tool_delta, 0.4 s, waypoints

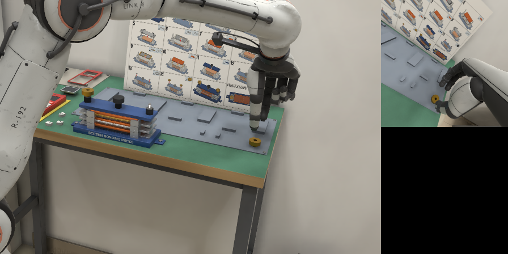R 199 446 1024, 0 100 -1, 30 1 96, 41, tips 21 35 177, 34 97 178, 9 97 178, -14 57 94, -30 56 84. Base. Camera 523, 4 43 90, 100 -9 0

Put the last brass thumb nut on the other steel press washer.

R495501556499500498501t500500500i500500500m500500500r500500500l500500500 B500500500
